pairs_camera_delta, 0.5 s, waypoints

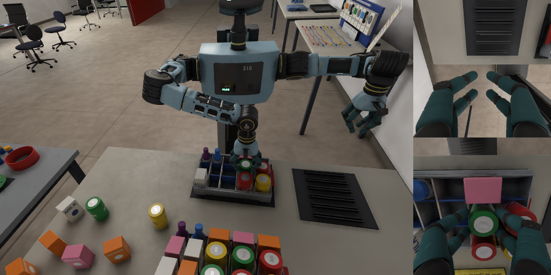R 147 106 798, 9 75 66, 98 5 -19, 43, tips 19 -29 131, 19 31 131, -19 28 131, -19 -28 131. L 515 -38 716, 6 75 66, -98 -7 18, 14, tips 18 15 131, 19 -15 131, -19 -16 131, -19 15 131. Base. Camera 703, -6 -75 -66

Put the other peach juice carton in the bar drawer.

R: position x=-1 y=-13 z=-11 thumb thumb_x=-1 thumb_y=-1 thumb_z=+1 index index_x=+0 index_y=-1 index_z=+0 middle middle_x=+0 middle_y=+2 middle_z=+0 ring ring_x=+0 ring_y=-3 ring_z=+0 | L: position x=+0 y=+0 z=+0 grip=+1 index index_x=+0 index_y=+0 index_z=+0 middle middle_x=+0 middle_y=+0 middle_z=+0 ring ring_x=+0 ring_y=+0 ring_z=+0 | base forward=+0 left=+0 turn_left=+0.0
